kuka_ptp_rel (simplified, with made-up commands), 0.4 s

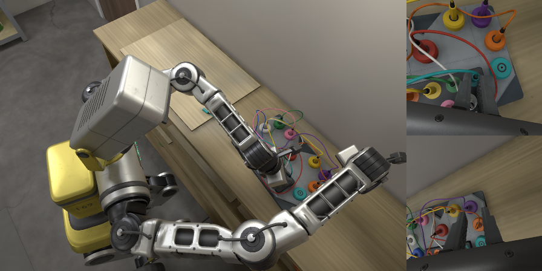R joints 113 32 -103 47 112 -79 11, 645 -266 176, 37 21 -91, 11 -98 -18, 24. L joints 111 -17 -111 63 -91 60 -112, 522 -184 62, 54 -16 -83, -29 -96 0, 11. Torso joints 242. Base. Camera 157 -435 928, 17 48 -86, 94 -35 -1

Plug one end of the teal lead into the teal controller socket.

R: PTP_REL {A1 -0.12, A2 0.06, A3 0.01, A4 0.10, A5 -0.03, A6 0.13, A7 0.02}
R: GRIP(61.7)
L: PTP_REL {A1 -0.09, A2 -0.02, A3 0.01, A4 -0.12, A5 0.02, A6 -0.03, A7 -0.14}
L: GRIP(25.6)
